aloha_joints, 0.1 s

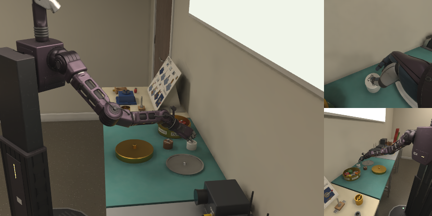R joints 2 51 3 69 16 -36 103, 477 -595 81, 68 5 -73, 7 -100 -1, 12, tips 13 22 104, 13 57 105, 6 37 62, -8 33 55, -18 33 50. Torso joints 820. Base. Camera -813 -1425 883, 72 57 -40, 64 -77 5
[0.039, 0.895, 0.057, 1.205, 0.276, -0.629, 1.802, 0.14, 0.013, 0.022, 0.104, 0.013, 0.057, 0.105, 0.006, 0.037, 0.062, -0.008, 0.033, 0.055, -0.018, 0.033, 0.050, 0.820, 0.000, 0.000, 0.000]

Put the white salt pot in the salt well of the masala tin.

[0.086, 0.866, 0.032, 1.135, 0.249, -0.578, 1.783, 0.14, 0.012, 0.022, 0.104, 0.013, 0.057, 0.105, 0.006, 0.037, 0.062, -0.008, 0.033, 0.055, -0.017, 0.032, 0.050, 0.820, 0.000, 0.000, 0.000]
